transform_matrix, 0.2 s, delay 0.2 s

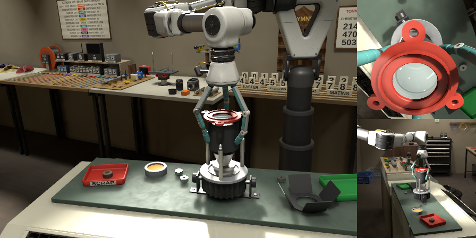R 549 -324 1029, 0 0 -100, -37 93 0, 73, tips 0 -43 199, 38 22 199, -36 22 199. Base. Camera 1385 -335 1364, -94 -12 -32, -11 99 -5
matrix: -0.929 -0.370 0.001 0.549 -0.370 0.929 0.000 -0.324 -0.001 0.000 -1.000 1.029; gripper: 0.073; thumb: 0.000 -0.043 0.199; index: 0.038 0.022 0.199; middle: -0.036 0.022 0.199
base: 0.000 0.000 0.000

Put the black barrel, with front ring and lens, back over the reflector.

matrix: -0.929 -0.370 0.001 0.548 -0.370 0.929 0.000 -0.322 -0.001 -0.001 -1.000 1.006; gripper: 0.059; thumb: 0.000 -0.025 0.196; index: 0.017 0.008 0.194; middle: -0.017 0.009 0.194
